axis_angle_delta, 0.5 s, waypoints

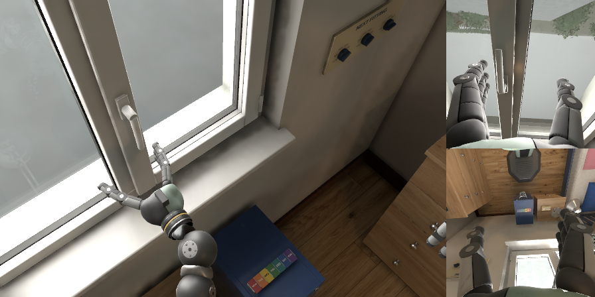R 326 -76 1588, 0 0 -100, 0 100 0, 126, tips 0 -75 145, 23 74 147, 0 74 147, -23 74 147. L 855 256 1406, 100 -2 -1, 2 100 0, 122, tips 0 76 145, 23 -64 150, 0 -64 150, -23 -65 150. Camera 370 407 2208, 43 -35 -83, -63 -78 1

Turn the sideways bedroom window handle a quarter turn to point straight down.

right position: 0.2 -0.2 0.0; rotation: 0.77 -0.18 0.62 0.1
left position: -7.1 -0.2 0.0; rotation: -0.05 -0.78 0.62 0.3; gripper: 12.5; thumb: 0.0 0.0 0.0; index: 0.0 -1.0 -0.3; middle: 0.0 -0.9 -0.3; ring: 0.0 -0.9 -0.3
